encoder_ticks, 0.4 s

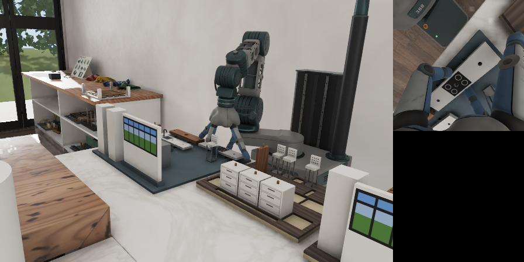R joints 54 -77 -20 139 4 62 22, 356 -67 27, 0 -3 -100, 100 -5 0, 42, tips 0 -31 157, 122 0 140, 0 30 157, -122 0 140. Torso joints 595. Base. Camera 1131 688 404, -63 -73 -28, -76 65 3
2666,1175,1824,3626,2093,2749,2299,42,0,-31,157,122,0,140,0,30,157,-122,0,140,595,0,0,2048

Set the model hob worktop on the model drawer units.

2711,1126,1818,3547,2107,2833,2287,27,0,-12,149,122,0,140,0,0,142,-123,0,139,594,0,0,2048
